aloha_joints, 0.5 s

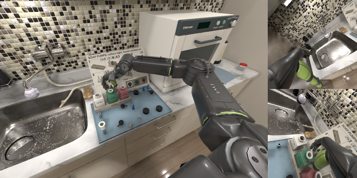R joints 89 43 -91 89 81 -49 13, 589 -142 984, 4 2 -100, 80 60 5, 40, tips 15 20 124, 24 74 125, 6 74 125, -10 42 60, -22 40 55. L joints 11 107 31 102 105 -91 20, 363 422 1268, 0 0 -100, -100 0 0, 96, tips 15 12 123, 21 -106 124, 4 -106 125, -13 -107 122, -28 -104 102. Torso joints 428. Base. Head -28 41. Camera 97 -38 1405, 66 -35 -66, -47 -88 0
[0.189, 1.861, 0.546, 1.785, 1.840, -1.584, 0.356, 1.00, 0.015, 0.012, 0.123, 0.021, -0.106, 0.124, 0.004, -0.106, 0.125, -0.013, -0.107, 0.122, -0.028, -0.104, 0.102, 1.561, 0.742, -1.591, 1.547, 1.419, -0.862, 0.220, 0.41, 0.015, 0.020, 0.124, 0.024, 0.074, 0.125, 0.006, 0.074, 0.125, -0.010, 0.042, 0.060, -0.022, 0.040, 0.055, 0.428, 0.000, 0.000, 0.000, -0.489, 0.717]

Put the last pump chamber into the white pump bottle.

[0.190, 1.861, 0.546, 1.785, 1.840, -1.584, 0.356, 1.00, 0.015, 0.012, 0.123, 0.021, -0.106, 0.124, 0.004, -0.106, 0.125, -0.013, -0.107, 0.122, -0.028, -0.104, 0.102, 1.575, 0.751, -1.589, 1.585, 1.406, -0.878, 0.255, 0.43, 0.015, 0.019, 0.124, 0.024, 0.074, 0.125, 0.006, 0.075, 0.125, -0.010, 0.040, 0.066, -0.022, 0.040, 0.058, 0.428, 0.000, 0.000, 0.000, -0.489, 0.717]
